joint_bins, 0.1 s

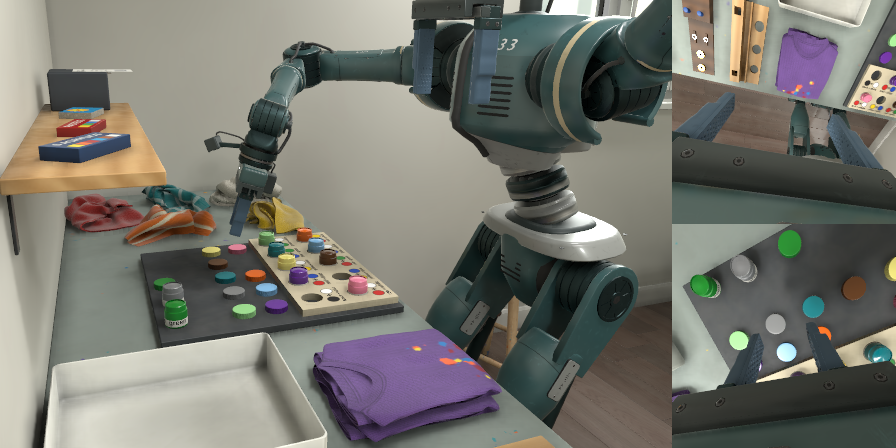R joints 89 40 -105 102 -112 71 -99, 511 -177 871, 30 -7 -95, -21 -98 0, 52. L joints -14 128 34 109 130 -91 36, 367 303 1161, 0 0 -100, 0 -100 0, 110. Torso joints 384. Base. Camera 739 903 1213, -35 -89 -30, -93 36 2

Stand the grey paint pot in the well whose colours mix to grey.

125 117 130 105 132 124 117 120 128 128 128 128 128 128 128 255 128 128 128 128
